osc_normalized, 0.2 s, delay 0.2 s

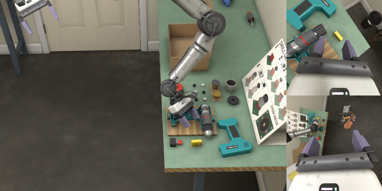R 410 -6 606, 26 57 -78, 65 -70 -29, 94. L 255 523 103, 32 70 -64, 91 -41 0, 53. Base. Camera 1435 746 1453, -66 -25 -71, -32 95 -3

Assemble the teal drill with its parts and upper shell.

[0.000, 0.000, 0.000, 0.000, 0.000, 0.000, -1.00, 0.065, -0.059, -0.029, 0.024, -0.007, 0.218, -0.12, 0.000, 0.000, 0.000]
